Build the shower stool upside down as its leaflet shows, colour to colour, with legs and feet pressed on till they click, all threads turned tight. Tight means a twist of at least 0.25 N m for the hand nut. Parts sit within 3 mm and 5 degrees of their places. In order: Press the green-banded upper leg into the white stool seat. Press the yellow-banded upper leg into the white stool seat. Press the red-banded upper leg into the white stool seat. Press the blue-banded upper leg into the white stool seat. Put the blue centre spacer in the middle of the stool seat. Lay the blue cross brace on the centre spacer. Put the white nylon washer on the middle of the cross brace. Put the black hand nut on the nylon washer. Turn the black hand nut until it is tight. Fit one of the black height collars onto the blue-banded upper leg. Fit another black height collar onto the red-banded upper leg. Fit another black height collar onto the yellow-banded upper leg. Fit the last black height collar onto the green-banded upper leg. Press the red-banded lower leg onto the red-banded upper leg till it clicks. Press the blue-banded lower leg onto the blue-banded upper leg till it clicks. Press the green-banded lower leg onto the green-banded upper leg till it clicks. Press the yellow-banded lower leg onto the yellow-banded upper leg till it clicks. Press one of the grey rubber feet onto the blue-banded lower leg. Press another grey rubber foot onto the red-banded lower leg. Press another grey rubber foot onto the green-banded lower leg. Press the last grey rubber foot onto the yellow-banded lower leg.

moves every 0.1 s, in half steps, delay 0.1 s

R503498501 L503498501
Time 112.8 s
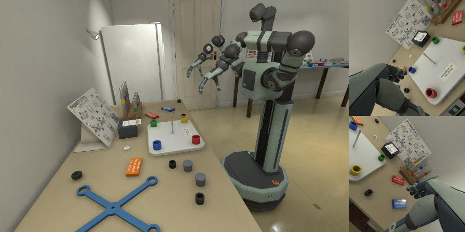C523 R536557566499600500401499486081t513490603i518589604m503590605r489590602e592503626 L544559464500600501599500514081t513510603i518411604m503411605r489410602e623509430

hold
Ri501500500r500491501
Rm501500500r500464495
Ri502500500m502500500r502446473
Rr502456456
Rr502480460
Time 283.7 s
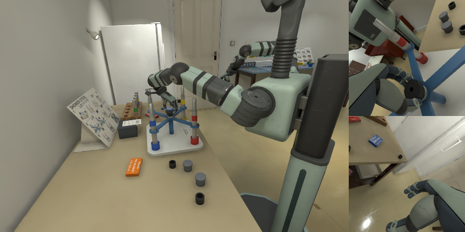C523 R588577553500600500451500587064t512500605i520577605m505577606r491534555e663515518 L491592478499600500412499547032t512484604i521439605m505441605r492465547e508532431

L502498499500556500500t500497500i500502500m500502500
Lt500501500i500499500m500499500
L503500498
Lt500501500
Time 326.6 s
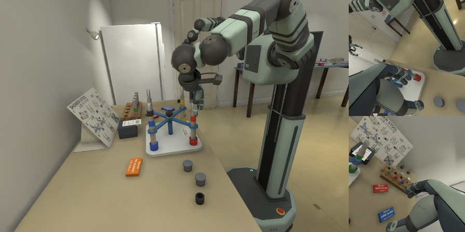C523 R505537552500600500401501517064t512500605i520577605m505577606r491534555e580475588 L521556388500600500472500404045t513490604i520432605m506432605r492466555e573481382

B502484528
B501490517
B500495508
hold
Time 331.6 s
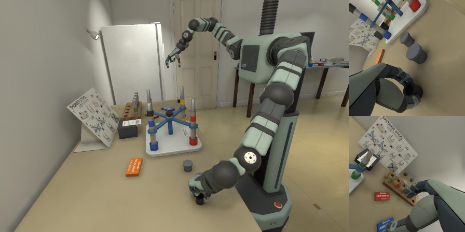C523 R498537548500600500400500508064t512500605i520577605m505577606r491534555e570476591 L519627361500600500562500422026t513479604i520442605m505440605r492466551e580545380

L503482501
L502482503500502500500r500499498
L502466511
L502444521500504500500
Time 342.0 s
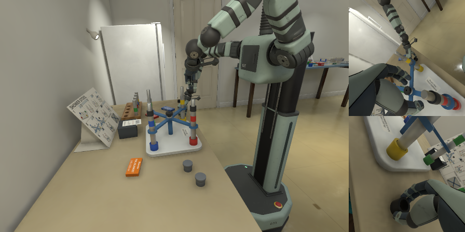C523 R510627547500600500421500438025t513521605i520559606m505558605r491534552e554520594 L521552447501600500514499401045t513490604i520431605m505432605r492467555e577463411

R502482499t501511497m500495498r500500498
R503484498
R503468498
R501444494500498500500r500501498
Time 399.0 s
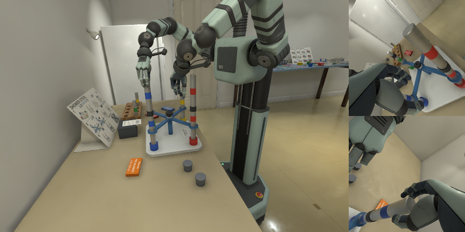C523 R469540439499600499488499401038t512514604i521564605m505566605r492535550e496479528 L506552429501600500541500409046t513490604i520431605m505432605r492467555e570463410

R501478502r500499504
R501462502500502500500t501500500r500499504
R502452503m500499500
R499444513
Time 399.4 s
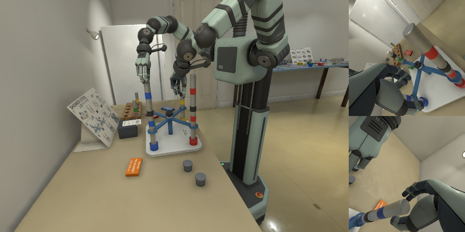C523 R469535439499600499487499401043t512512604i520567605m505567605r492534555e498477528 L506552429501600500541500409046t513490604i520431605m505432605r492467555e570463410

R490448528
R475468560500504500500
R463494589502506499500
R457518602500506500500
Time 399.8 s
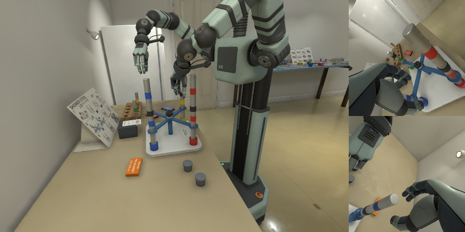C523 R466526447499600499485499401042t513512604i520567605m505567605r492534556e500473533 L506552429501600500541500409046t513490604i520431605m505432605r492467555e570463410

R458534600500506500500
R461546597500506500500e484530570
R463550594502506499500
R462550595502506499500
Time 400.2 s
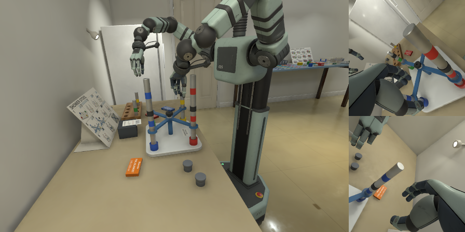C523 R457534468499600499481499402042t513512604i520567605m505567605r492534556e498476549 L506552429501600500541499409046t513490604i520431605m505432605r492467555e570463410

R460550596500508500500
R463548594500506500500
R462548595500506500500
R462548595500506500500
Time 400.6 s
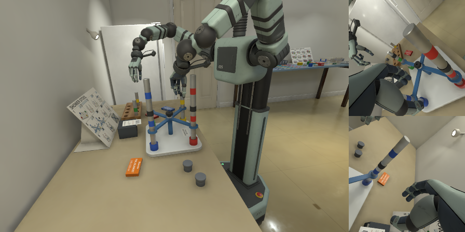C523 R449545487500600499477499403042t513512604i520567605m505567605r492534556e497482563 L506552429501600500541499409046t513490604i520431605m505432605r492467555e570463410

R462548592501506502500
R462548592503506501500e500536536
R463550594502506499500
R462550595500508500500
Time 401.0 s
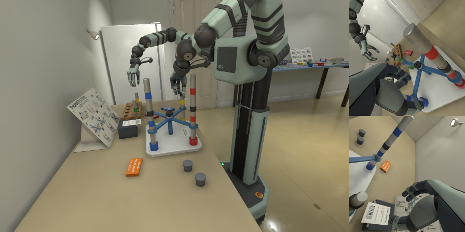C523 R440555507500600499472499404042t513512604i520567605m505567605r492534556e498489572 L506552429501600500541499409046t513490604i520431605m505432605r492467555e570463410

R461548593500508500500
R461548593501506502500
R463550594503506501500
R464548591500506500500
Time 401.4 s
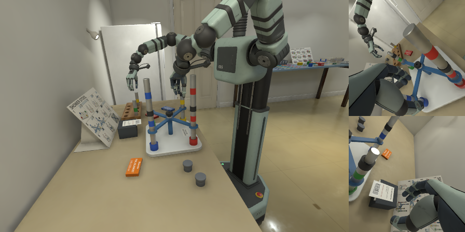C523 R431566526500600499468499405042t513512604i520567605m505567605r492534556e498495578 L506552429501600500541499409046t513490604i520431605m505432605r492467555e570463410

R462548592500506500500
R465554585500506500500
R472558571
R485556543501502502500
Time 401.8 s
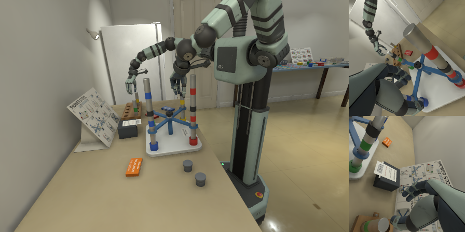C523 R423577545501600499464499407042t513512604i520567605m505567605r492534556e496503578 L506552429501600500541499409046t513490604i520431605m505432605r492467555e570463410

R495548518501502502500
R502528503
hold
hold
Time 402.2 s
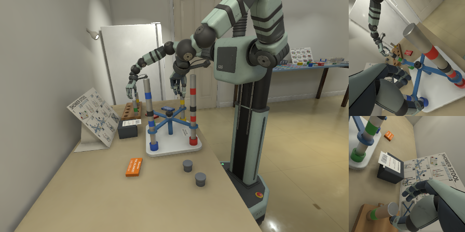C523 R421586549500600499463500407042t513512604i520567605m505567605r492534556e494510576 L505552429501600500541499409046t513490604i520431605m505432605r492467555e570463410

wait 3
R503496498
hold
hold
R503496498
hold
hold
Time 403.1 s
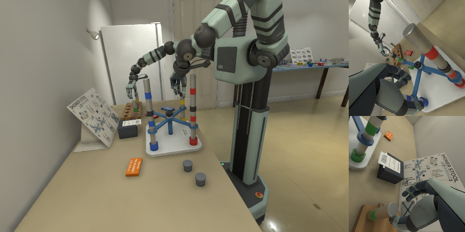C523 R421586549500600499463499407042t513512604i520567605m505567605r492534556e494509577 L506552429501600500541499409046t513490604i520431605m505432605r492467555e570463410

R504514499
R507532500
R507544500
R504542499
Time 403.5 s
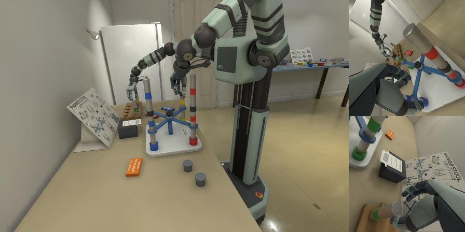C523 R422590549500600500463500407042t513512604i520567605m505567605r492534556e494511576 L506552429501600500541499409046t513490604i520431605m505432605r492467555e570463410

R504538499
R506528498t500502500i499499500m500498500
R506514498t500505500i499495500m500495500
R503504498t500508500i500492500m500492500
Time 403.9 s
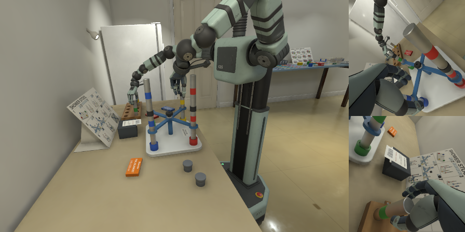C523 R422598549500600500463500407041t513513604i520566605m505566605r492534556e493516575 L505552429501600500541499409046t513490604i520431605m505432605r492467555e570463410

Rt500511500i500489500m500490500
Rt500510500i500489500m500489500
Rt500508500i500496500m500495500
Rt500500499i500501500m500499499
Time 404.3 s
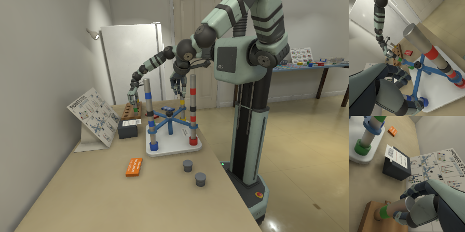C523 R422598549500600500463500407023t513520605i520556605m505556606r492534556e493517575 L506552429501600500541499409046t513490604i520431605m505432605r492467555e570463410

Rt500505498i500500499m500498498r500500499
Rt501509497i499497499m500495498r500500497
Rt501511498i499495499
R503494501m500494498
R504488499r500500498
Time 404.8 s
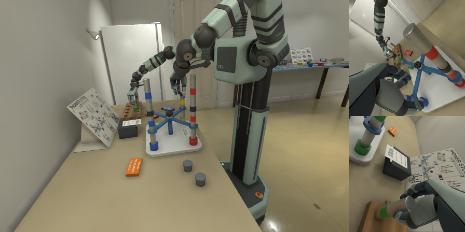C523 R422598549500600500463500407022t513521604i520556605m505557605r492534553e493517575 L505552429501600500541499409046t513490604i520431605m505432605r492467555e570463410

R504476499r500500498
R502454499r500500498
R503434498
R506424494502498499500t500510497r500500498
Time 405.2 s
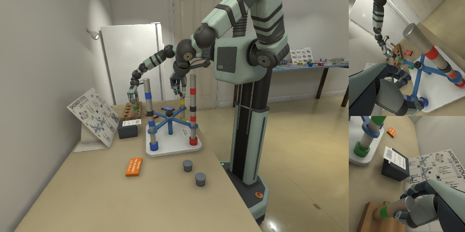C523 R422594549500600500463500407022t513522604i520556605m505556605r492534551e493514576 L505552429501600500541499409046t513490604i520431605m505432605r492467555e570463410

R513424487502492499500
R526422471500480500500e508456502
R540416455500470500500r500501498e509454499
R547414445500462500500e508448490
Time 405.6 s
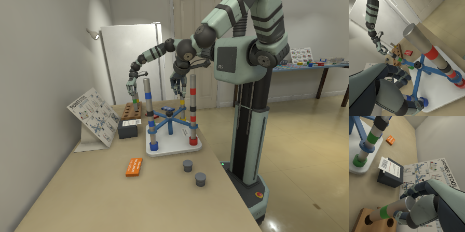C523 R424578546500600500469500405022t513522604i520556605m505556605r492534549e495504578 L506552429501600500541499409046t513490604i520431605m505432605r492467555e570463410

R550412438500460500500
R550414438502460499500
R550416441502460499500t500510498r500501499
R551416440499458498500
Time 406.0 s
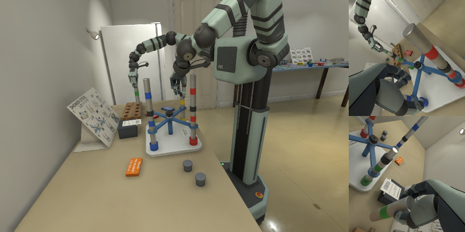C523 R434561534500600500496500400022t513522604i520556605m505556605r492535548e498492576 L506552429501600500541499409046t513490604i520431605m505432605r492467555e570463410

R551418443499460498500
R550416441500460500500
R551416440500460500500
R550416438500460500500
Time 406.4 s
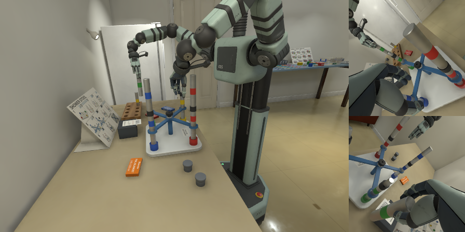C523 R444544522499600500525500403022t513522604i520556605m505556605r492535547e500481569 L505552429501600500541499409046t513490604i520431605m505432605r492467555e570463410

R550418441499460498500
R548426442501462497500
R544440447500464500500
R532478462500474500500
